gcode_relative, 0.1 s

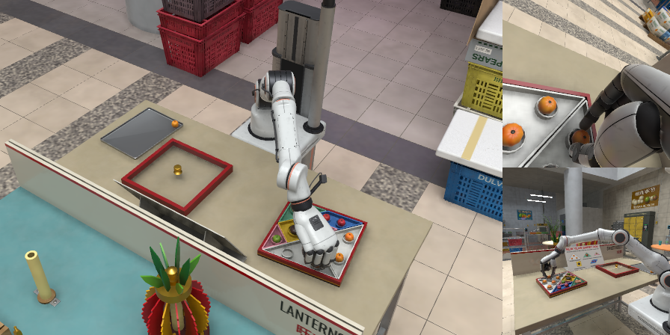R 636 557 42, 0 0 -100, 36 93 0, 11, tips 21 43 177, 22 87 178, 9 62 99, -14 58 88, -31 56 80. Base. Camera 1650 963 1348, -63 -41 -66, -56 83 2

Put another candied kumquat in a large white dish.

G91 G1 X0.0 Y0.0 Z0.0 A0.0 B0.0 C0.0 S0.0
M100 (index) -0.8 1.1 -0.1
